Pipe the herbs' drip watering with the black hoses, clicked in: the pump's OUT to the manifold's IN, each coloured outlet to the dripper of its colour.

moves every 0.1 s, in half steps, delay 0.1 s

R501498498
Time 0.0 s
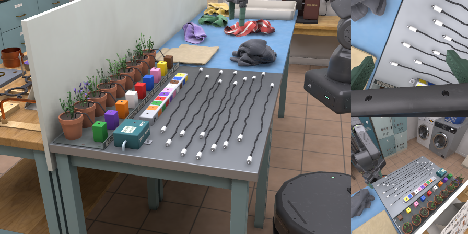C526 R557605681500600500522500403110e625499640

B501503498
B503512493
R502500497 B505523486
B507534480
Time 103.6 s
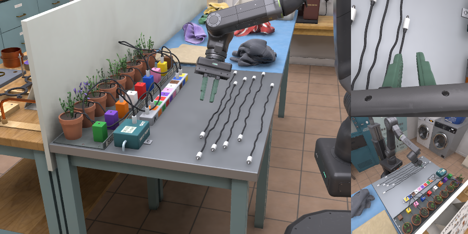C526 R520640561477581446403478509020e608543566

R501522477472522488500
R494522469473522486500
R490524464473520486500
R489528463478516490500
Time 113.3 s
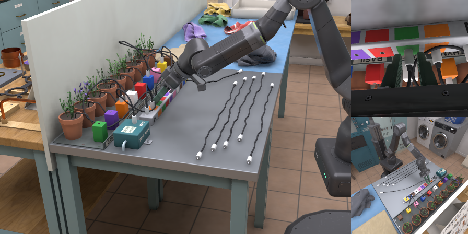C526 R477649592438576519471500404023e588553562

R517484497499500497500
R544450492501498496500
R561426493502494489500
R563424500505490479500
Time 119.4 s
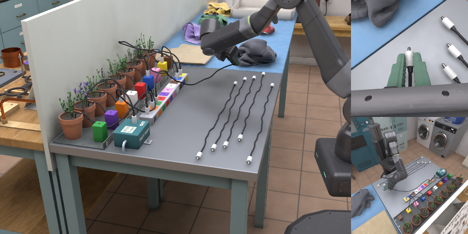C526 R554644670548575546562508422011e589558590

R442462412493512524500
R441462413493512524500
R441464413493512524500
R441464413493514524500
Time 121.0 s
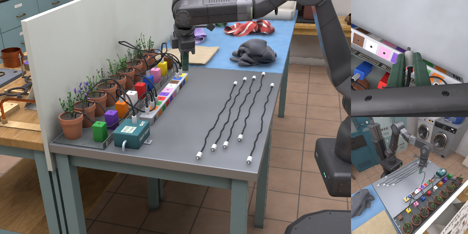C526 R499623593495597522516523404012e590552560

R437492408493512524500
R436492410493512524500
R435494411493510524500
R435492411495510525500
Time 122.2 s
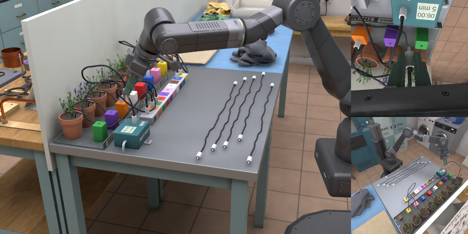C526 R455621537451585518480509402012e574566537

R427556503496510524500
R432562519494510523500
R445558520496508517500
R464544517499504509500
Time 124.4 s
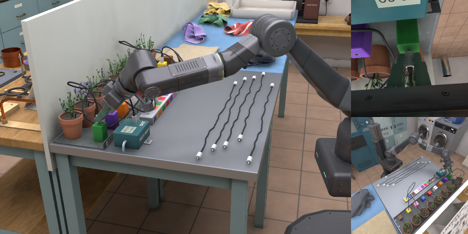C526 R436641539438576519470500404012e562580536

R502546501
hold
R503544499
R506540499497500491500
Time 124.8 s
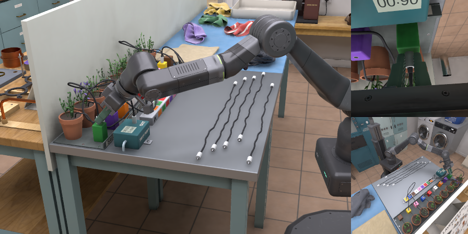C526 R436642539437575519471500404012e562580536

R507538497
R506534499498500492500
R504514501499500497500
R503498499500500500500
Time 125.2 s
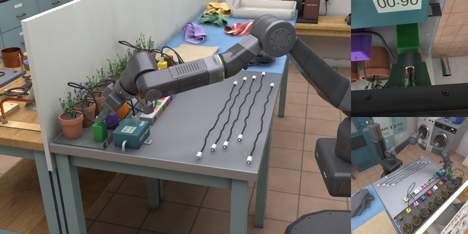C526 R436642539437575519471500404012e562579536

R503494499500500500500
R503492499
hold
hold
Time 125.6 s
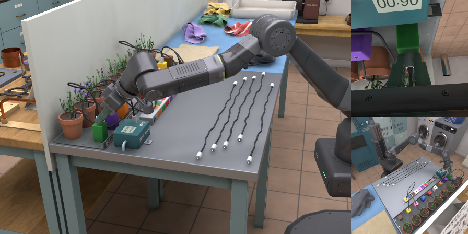C526 R436642539437575520471500404012e563579536

R503492499499500502511
hold
hold
hold
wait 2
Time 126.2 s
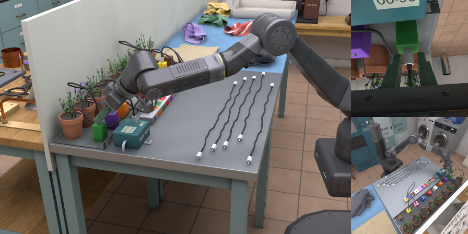C526 R436641538436575519471500404023e563578536

R516484499501500498500
R546450493502498497500
R569428491504492491500
R577430502510486482500
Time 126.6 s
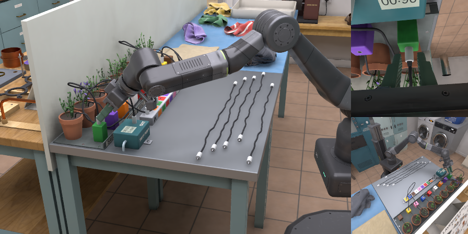C526 R442635537437576519472501404023e570570537

R576444513513480475497
R578456524515478471500
R579470537516480470500
R579488552514480469500
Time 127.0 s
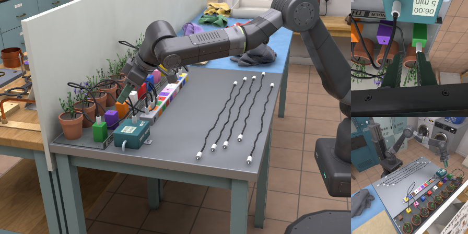C526 R459623541449584519488515402023e580560540

R579502562513480470500
R579508569515480471500
R579510569515478471500
R579510569513478470500
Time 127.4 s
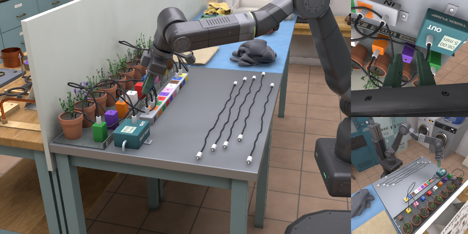C526 R476624554465591522507526404020e588554546

R579510569515480471500
R576510569515480471500
R576508569515480471500
R577508568515480471500
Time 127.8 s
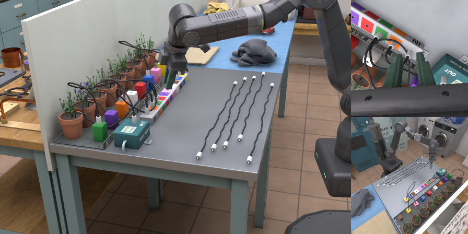C526 R492626569481594527529532410020e594550551

R579508569515480471500
R578508570515480471500
R576508569514480473500
R577508568514480473500
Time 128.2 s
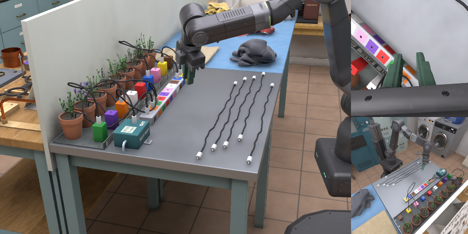C526 R509628584496593536549533420020e600547556

R576506569515480471500
R576506569515478471500
R576506569515478471500
R576506569515480471500
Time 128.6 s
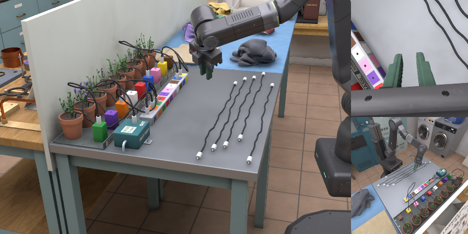C526 R525630599508589546568528433020e605544559

R571510570515480474500
R565516571515480474500
R558524571515480471500
R546534571515478471500
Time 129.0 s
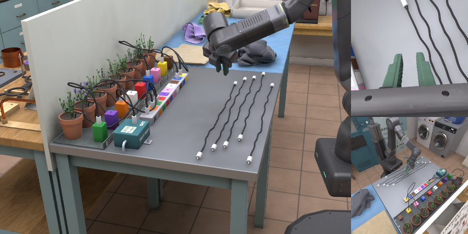C526 R540633615518580557583520447020e607544562

R539544570515478471500
R533552571514480473500
R527552570513482477500
R522550564511486481500
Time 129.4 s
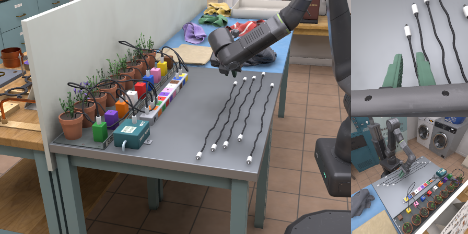C526 R548644631524569568592506462020e600547568

R517536543508490488500
R509516518
hold
R501498498500500500500
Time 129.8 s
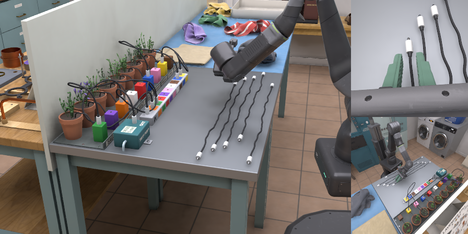C526 R550650639524564573595500468020e597549571

hold
hold
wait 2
R499498497
hold
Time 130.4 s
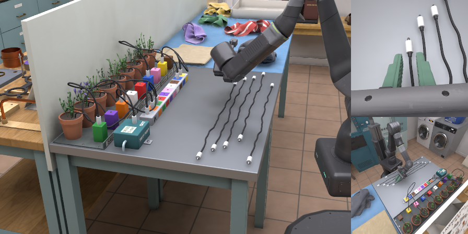C526 R550650639524564573595500468020e596549571

hold
hold
R512514525500498500500
R520530548500494500500
R519536547
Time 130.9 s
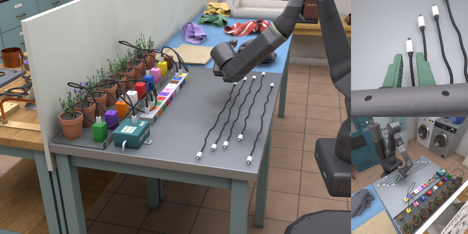C526 R551652642524564573595500469020e596550574

R513530531
R507518515
R503510502
hold
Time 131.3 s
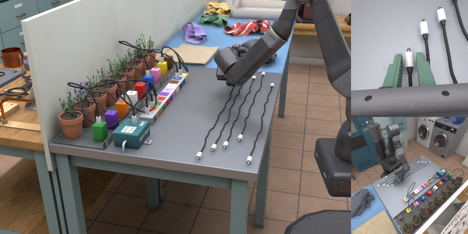C526 R553658648523564573596500470020e593552578

hold
R501500498500500500480
hold
hold
hold
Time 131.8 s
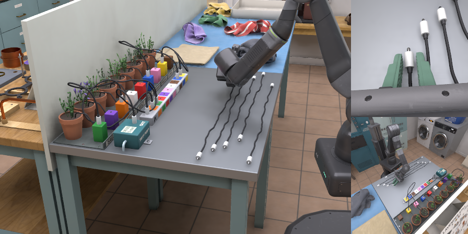C526 R553658648523564573596500470013e593552578

hold
hold
R498466496494506508500
R493436493490512518500
R482446488489518524500
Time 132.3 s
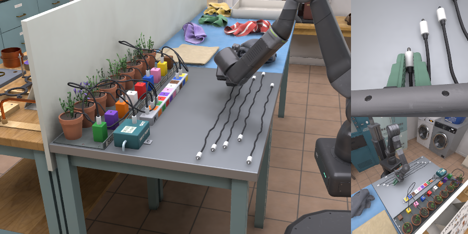C526 R553653648522567571595503467012e598549576

R470476484487520525500
R464488482487522525500
R466490482486522527500
R466490482485522526500
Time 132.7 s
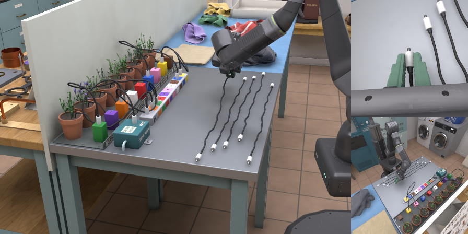C526 R546648644519577561586517452012e600548574

R464490482485520526500
R464490482486520527500
R464490482486522527500
R464488482486522527500
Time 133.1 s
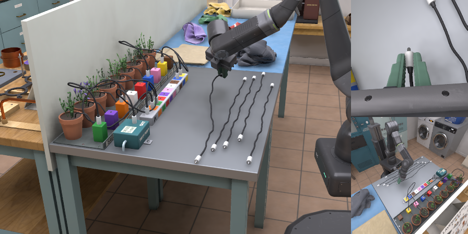C526 R538646641511586550573527437012e600548574

R464488482486520527500
R465488483486520527500
R464488485485522529500
R462488484485522529500
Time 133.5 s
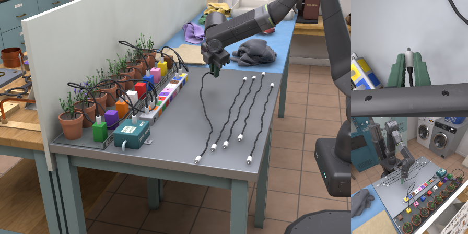C526 R530644637500592539556532424012e601547574

R464486482486520527500
R464486482486520527500
R462486484486522527500
R461486483486522527500
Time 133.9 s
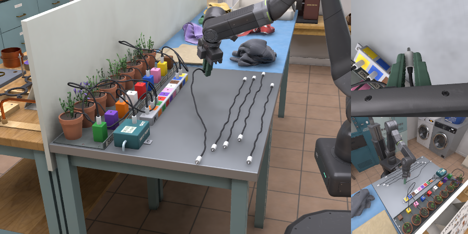C526 R521641634486594530535533413012e602547574

R461486483485520526500
R462486484486520527500
R463488487485522529500
R463490487485522529500
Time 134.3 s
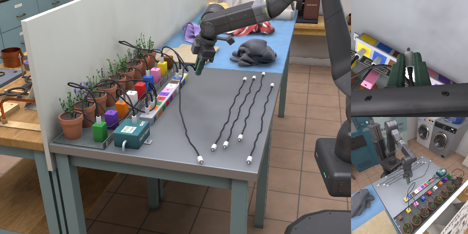C526 R512639630472593523514528405012e602547574

R462492491486520527500
R462498496486520527500
R461504500486522527500
R462508503486522527500
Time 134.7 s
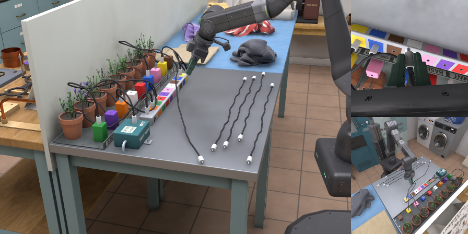C526 R504638629457588519494518402012e601547575

R461512507486520527500
R460516509486520527500
R462518510487520525500
R470520508490514518500
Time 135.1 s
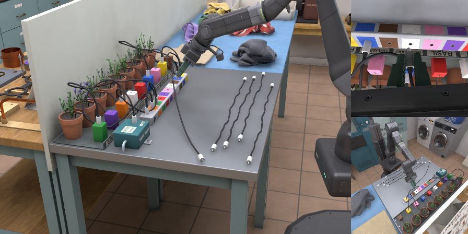C526 R494641631443580518476505403012e596550577

R477522506496506509500
R488514504499502504500
hold
hold
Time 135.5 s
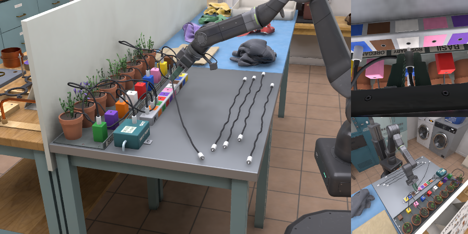C526 R490645632439577519471500404012e593552578

hold
R501498498
hold
hold
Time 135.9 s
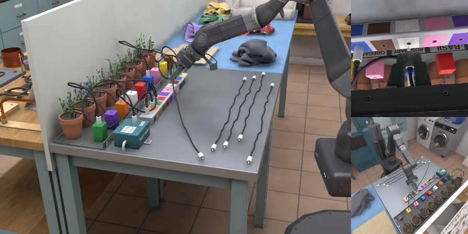C526 R490645632439577519471500404012e593552578

hold
R500504500
R498508499
R501512498498500499500
R502516497
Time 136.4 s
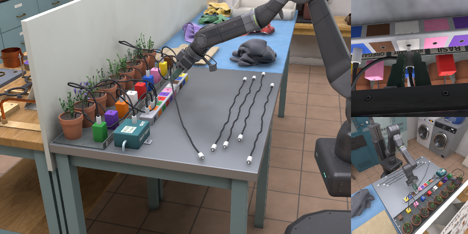C526 R490647632439577519471500404012e592553579

R503522499499500497500
R503530499499500494500
R504540498497500493500
R504548498497502491500
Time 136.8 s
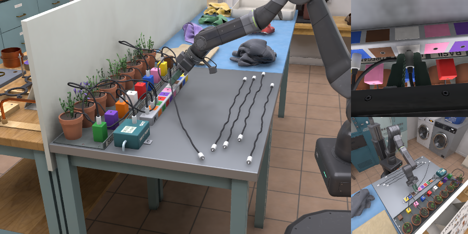C526 R490650632439577519471500404012e590554579

R504544498
hold
R504530498497500493500
R501514498498500496500
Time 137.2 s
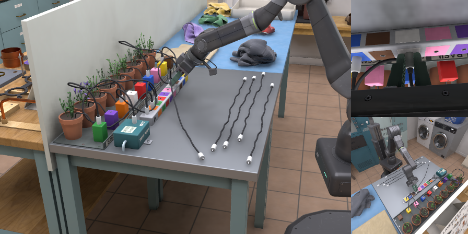C526 R490650632439577520470501405012e590554579

R501502498498500499500
R501494498499500502500
R501492498
hold
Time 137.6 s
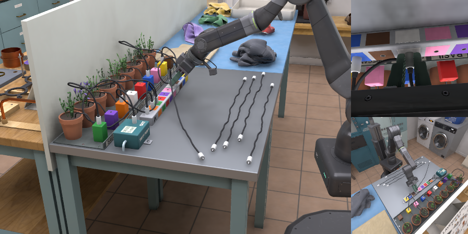C526 R490650632439577519470500405012e591554579

hold
hold
R501492498502500501511
hold
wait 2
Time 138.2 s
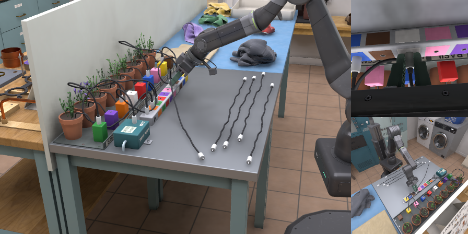C526 R490650632439577520470501405018e591553579

hold
hold
R517482492498500499500
R541448482495502497500
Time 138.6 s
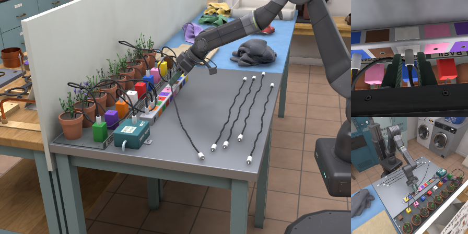C526 R490649632439577519470500405023e593552578

R555426472490506493500
R554426464483512486500
R544434457478516480497
R538440451474518477500
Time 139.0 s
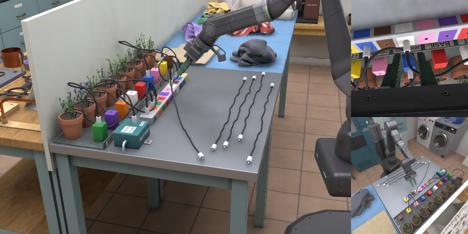C526 R501634626446583516464494407023e605545573

R531450444473518476500
R525464435473516476500
R516482424474516475500
R508498414475518476500
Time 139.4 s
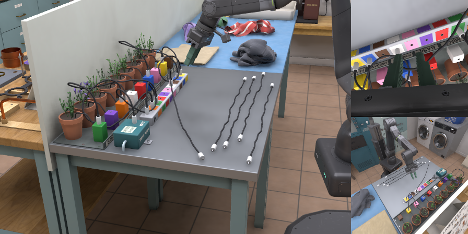C526 R507625613462592504450484415020e608544570

R502508409474518477500
R500512405473518476500
R500512405473518476500
R500512405473516479500
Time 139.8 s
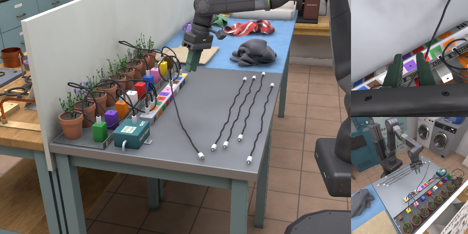C526 R507627593479597490435479427020e603546566

R500510405473516479500
R500508405474518477500
R498510404474518477500
R498508404473516479500
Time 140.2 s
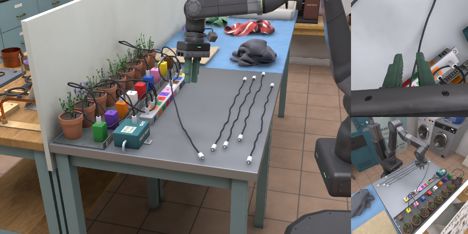C526 R507629573493596473423478440020e597548563

R498510407473516479500
R498510407474518477500
R500514408473518476500
R502518412473518479500
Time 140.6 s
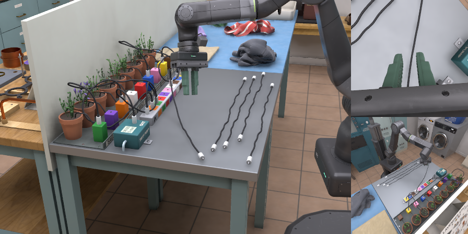C526 R506632552504589456412482455020e591551560

R506528417473518479500
R509536419474518477500
R510542425474518477500
R514546427473518479500
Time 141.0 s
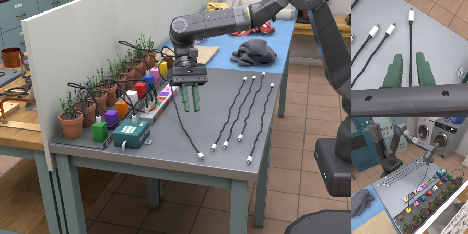C526 R507639533511578438405490471020e585555558

R515548433476516481500
R513546439481512485500
R509534455487508491500
R506514480
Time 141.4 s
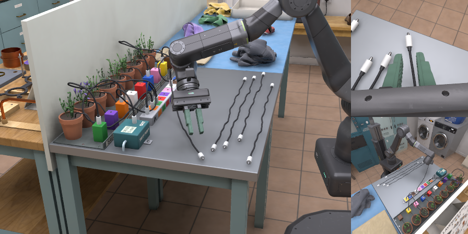C526 R510649519514565425402500482020e580559556

R504500498500500500500
R502498501
hold
hold
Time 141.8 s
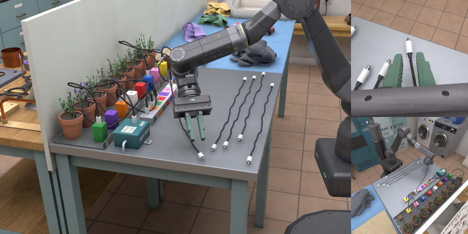C526 R510650518514564425402500482020e580559555

hold
hold
R501498503
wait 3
R508514474500494500500
